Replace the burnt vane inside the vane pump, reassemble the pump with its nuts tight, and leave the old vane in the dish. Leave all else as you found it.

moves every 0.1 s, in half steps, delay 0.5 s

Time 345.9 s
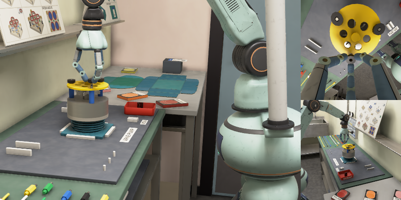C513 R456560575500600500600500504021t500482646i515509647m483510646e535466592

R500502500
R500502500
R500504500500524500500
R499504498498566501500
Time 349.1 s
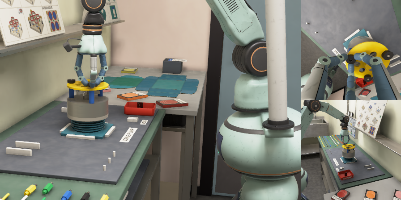C513 R456564575500600500485500599020t500483646i516508647m484510645e534466592

R500502500500556500500
R499502498500518500500
hold
hold
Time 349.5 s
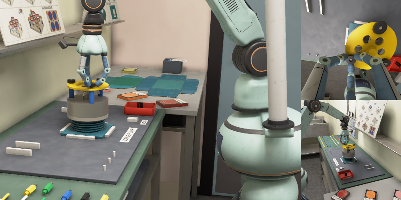C513 R456564575500600500568500573020t500483646i515509646m484509646e534467592

Rt500507497i490495495m509495496
R502502499500496500500t500502499i497498499m503498499
R502502499500490500500t500499500i501501500m499501500
R500502500500478500500t500497500i503502500m497502500
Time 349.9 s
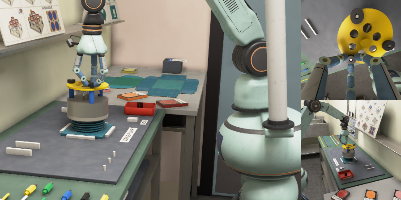C513 R456564575500600500589500545020t500483646i515509646m484509646e534467592

R500502500500440500500t500496500i504502500m496502500
R500502500500400500500t500496500i503502500
R500500500502384499500i503502500m499501500
R500500500502382499500t500498500i502501500m499500500
R500500500500384500500t500498500m499501501
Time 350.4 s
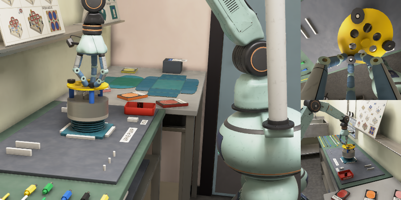C513 R456564575499600500588500547022t500481646i516510647m483510646e534466592

R500500500500382500500i501500500
R500498500502382499500
R500498500502382499500
R500500500500382500500
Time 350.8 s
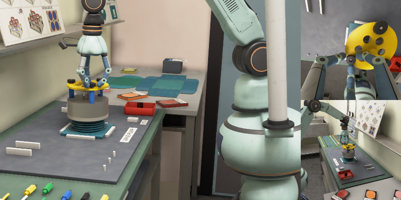C513 R456564575500600500533500595031t500477646i520512647m480512646e534467592

R500500500500382500500
R500500500500382500500
R500500500501382502500
R500500500503384501500
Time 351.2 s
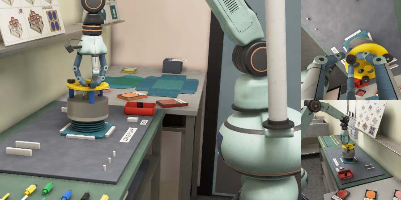C513 R456564575500600500457500590034t500475646i521512647m479513647e534467592

R500500500502382499500
R500500500502380499500
R498500501502382499500
R500500500502382499500
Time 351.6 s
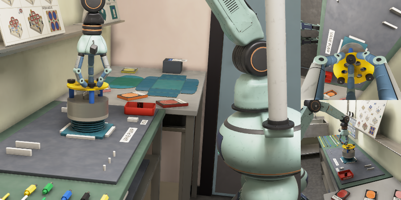C513 R456564575500600500403500523034t500475646i521512647m479513647e534467592

R500500500500382500500
R500500500500384500500
R500500500502382499500
R499500498503380501500
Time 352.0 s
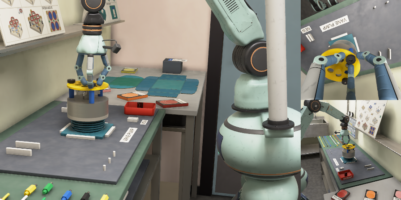C513 R456564575500600500421500439034t500475646i521512647m479513647e534467592

R499500498501382502500
R500498500500384500500
R501498502502384499500
R500500500502382499500
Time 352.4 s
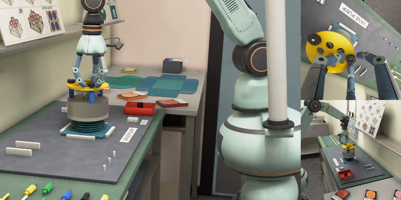C513 R456564575500600500497500400034t500475646i521512647m479513647e534467592

R500500500500388500500
R500500500500432500500
R500500500501476502500
hold
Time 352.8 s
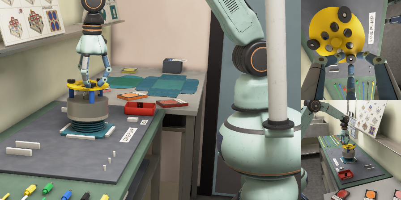C513 R456564575500600500576500435034t500475646i521512647m479513647e534467592

R500500500500500500500
hold
Rt500504500i496497500m504497500
hold
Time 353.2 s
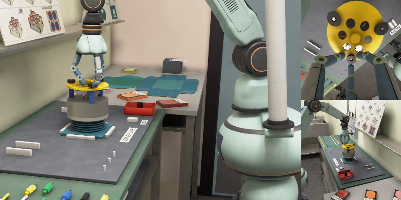C513 R456563575500600500600500503034t500475646i521512647m479513647e534467592

R502500499t500504500i496497500m505497500
Rt500504500i495498500m505497500
R500500500500502500500t500504500i495498500m505497500
R500500500500506500500t500499500i499500500m503499500
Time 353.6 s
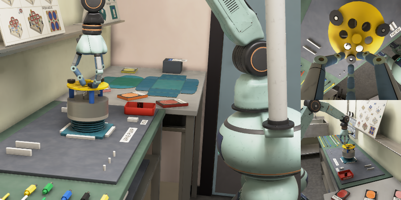C513 R456564575500600500600500505034t500475646i521512647m479513647e534467592

R500502500500518500500t500504498i493496496m507496496
R500502500500556500500t500509496i487493493m513492493
R500500500500596500500t500512495i485492492m514491491
R500500500498616501500t500509496i487494494m512492493
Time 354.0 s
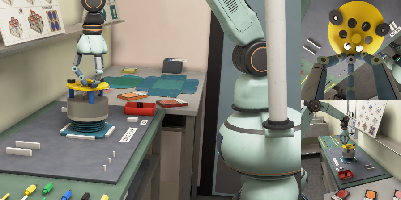C513 R456564575500600500600500505024t500479646i518510647m483510647e534466592

R500500500498620501500t500510495i486494493m513491492
R501500502497620499500t500511495i484493492m514490492
R500500500497618499500t500512495m515490491
R500500500500620500500
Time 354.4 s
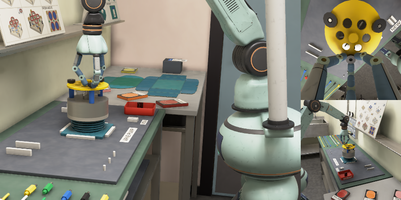C513 R456564575500600500599500484021t500480646i517508646m485509647e534466592

R500500500500620500500m515489491
R500500500497620499500
R501500502497620499500
R501500502500620500500
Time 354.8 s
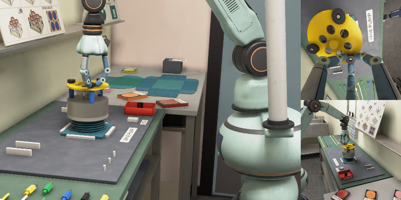C513 R456564575500600500541500409020t500481646i516508646m485509647e534466592

R502500499500618500500
R502500499498618501500
R500500500498620501500
R500500500498620501500
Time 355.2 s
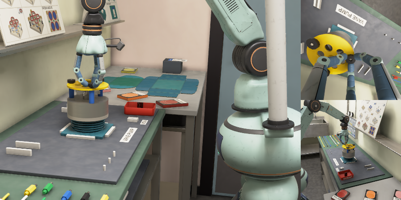C513 R456564575500600500453500412020t500481646i516508646m485509647e534467592

R502500499498620501500
R502500499498618501500
R500500500497620499500
R500500500497620499500
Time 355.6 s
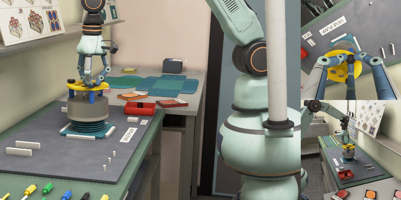C513 R456564575500600500405500470020t500481646i515509646m485509647e534467592

R500500500500620500500
R502500499500618500500
R501500497498618501500
R499500498498618501500
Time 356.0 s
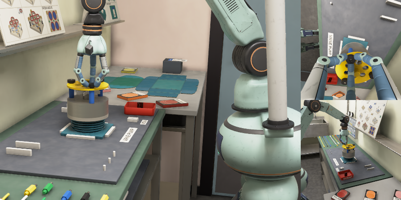C513 R456564575500600500418500557020t500482646i515509646m485509647e534466592

R500500500500618500500
R500500500500620500500
R499500498500612500500
R500500500500570500500m515488490
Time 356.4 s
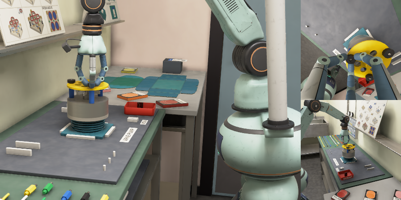C513 R456564575500600500505500600020t500481646i516509646m485509647e534467592

R500500500500526500500
hold
hold
Rt500509496i488494494m511491493
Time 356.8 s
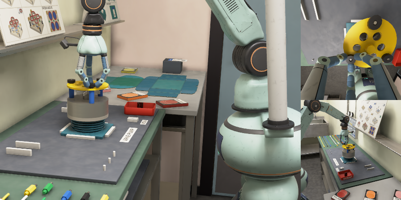C513 R456564575500600500580500560020t500481646i515509646m485509647e534467592

R500500500500498500500t500503499i496498498m504497498
R500500500500492500500t500499500i501501500m499501500
R499500498500478500500t500497500i503502500m498502500
R500500500500440500500t500495500i504502500m496502500
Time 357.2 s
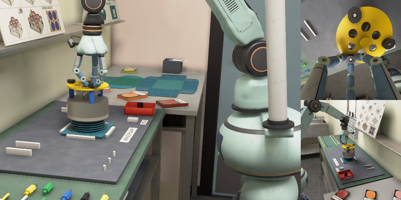C513 R456564575500600500591500542020t500481646i515509646m485509646e534467592

R500500500500402500500t500494500i505502500m495503500
R500500500500384500500t500497500i504502500
R500500500502380499500
R500500500503382501500
R500500500500382500500
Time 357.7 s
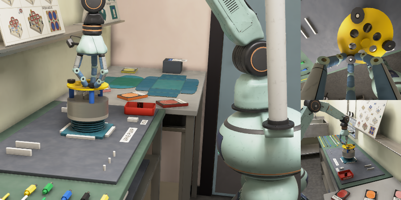C513 R456564575500600500587500549024t500479646i517510647m483510647e534467592

R500500500500382500500
R498500501500382500500
R500500500502382499500
R500500500502380499500
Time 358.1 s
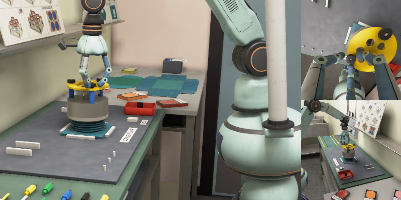C513 R456564575500600500525500597034t500475646i522512647m478512647e534467592

R500500500500382500500
R500500500500382500500
R500500500503382501500
R500500500503382501500
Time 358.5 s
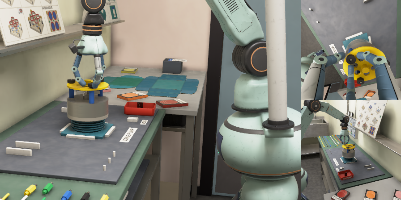C513 R456564575500600500440500580035t500475646i522513647m478513647e534467592

R500500500502382499500
R500500500502380499500
R500500500500380500500
R500500500500380500500
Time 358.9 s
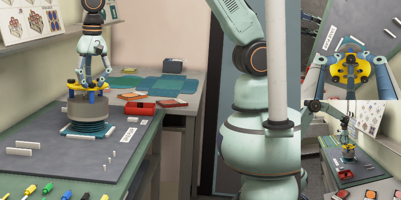C513 R456564575500600500400500503035t500475646i522513647m478513647e534467592

R500500500502382499500
R500500500502382499500
R500500500502382499500
R500500500501382502500
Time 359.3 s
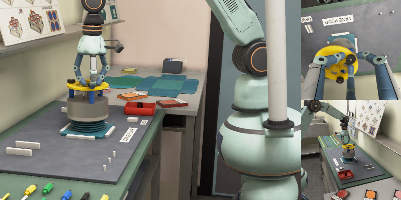C513 R456564575500600500435500424035t500475646i522513647m478513647e534467592

R500500500501382502500
R500500500502380499500
R500500500502380499500
R500500500500390500500
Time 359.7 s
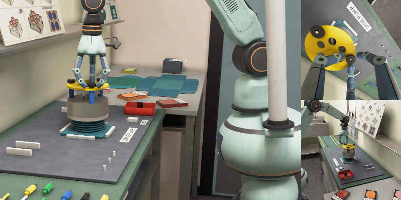C513 R456564575500600500519500402035t500475646i522513647m478513647e534467592

R500500500500432500500
R500500500501476502500
hold
R500498500500500500500
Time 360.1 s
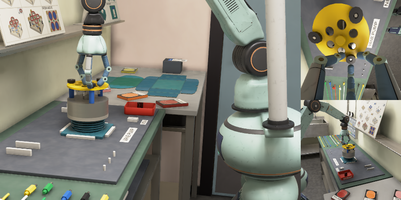C513 R456564575500600500593500464035t500475646i522513647m478513647e534467592

hold
R500500500
Rt500505500i496497500m505497500
hold
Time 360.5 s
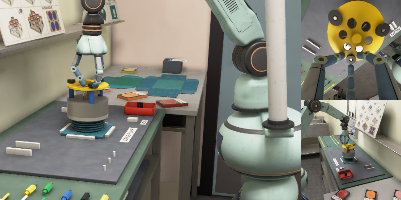C513 R456564575500600500600500505035t500475646i522513647m478513647e534467592

R502502499i496498500
Rt500505500i495498500m505497500
R500500500500502500500i495498500m505497500
R500500500500506500500t500499500i498499500m505497500
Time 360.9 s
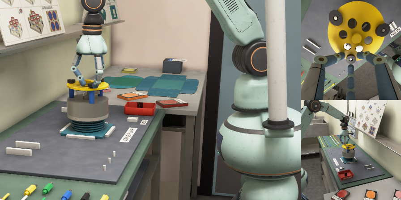C513 R456564575500600500600500505035t500475646i522513647m478513647e534467592

R500500500500518500500t500503499i496497498m504498498
R500500500500558500500t500508496i490494494m510494494
R500500500500598500500t500511495i487493493m512493492
R500500500498614501500t500511495m512492493
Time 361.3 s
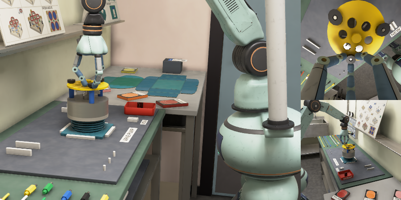C513 R456564575500600500600500505023t500480647i518510647m484509647e534466592

R500500500498618501500t500512495i486493493m513492493
R501500502497620499500t500513495i485492492m514491492
R502500499497618499500t500513494i484491491m515490491
R502500499499620498500
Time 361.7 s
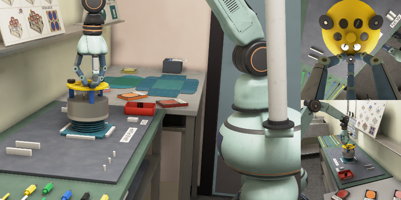C513 R456564575500600500596500473021t500481647i517509647m485509647e534466592

R502500499500618500500
R502500499498618501500
R502498499498620501500
R502498499497620499500
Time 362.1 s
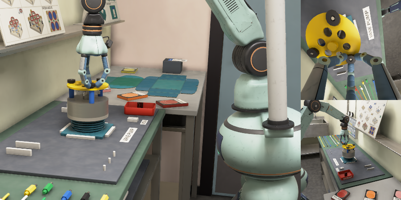C513 R456564575500600500540500408020t500482646i516509646m485509646e534467592

R502500499497618499500
R504500499498620501500
R503498497500620500500i486489492
R501498497497620499500
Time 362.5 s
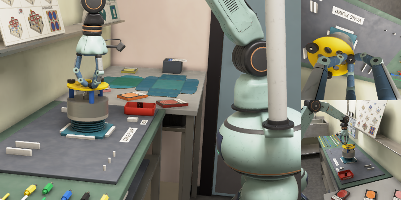C513 R456564575499600500453500412020t500482646i515510646m485508646e534466592

R501500497497620499500
R501500497498618501500
R501500497500620500500
R501498497498620501500
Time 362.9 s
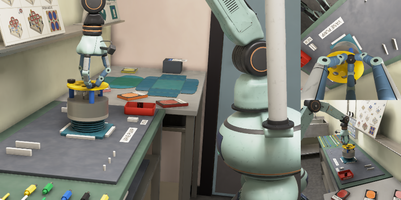C513 R456564575499600500402499482020t500482646i515510646m485509647e534466592

R501500497498618501500
R501500497498620501500
R499500498500620500500
R499500498500618500500
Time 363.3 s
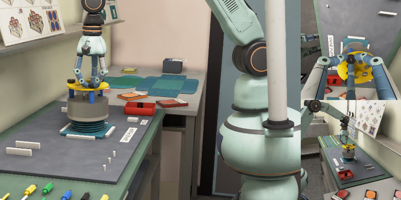C513 R456564575500600500433500574020t500482646i516510646m485509646e534467592

R499498498498620501500
R499498498498618501500
R499500498498610501500
R500500500500570500500
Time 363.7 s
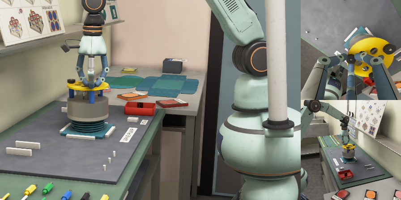C513 R456564575500600500505500600020t500482646i516509646m486509646e534466592

R500498500500524500500
hold
hold
hold
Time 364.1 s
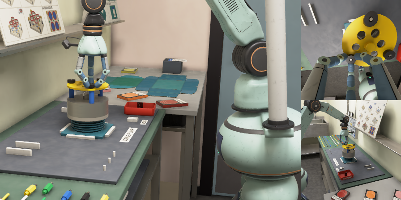C513 R456564575500600500586500551020t500482646i516509646m486509646e534466592

hold
Rt500506497i492495496m507494496
R500500500500498500500t500499500i499500500m501500500
R500500500500492500500t500498500i502501500m498501500
R500500500500478500500t500496500i504502500m496502500
R500500500500440500500t500495500i505502500m494503500
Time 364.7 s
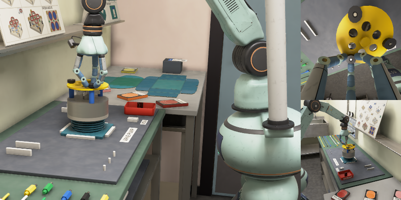C513 R456564575500600500591500541020t500482646i516509646m486509646e534466592

R500500500502402499500i504502500m494503500
R500500500502384499500m496502500
R500500500500382500500i500501500
R500500500500384500500
R500500500502382499500
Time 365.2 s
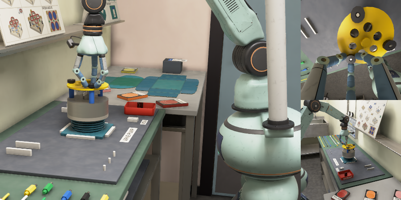C513 R456564575500600500584500554026t500478646i519511647m483510646e534466592

R500500500502382499500
R500500500500382500500
R500500500500382500500
R500500500500382500500
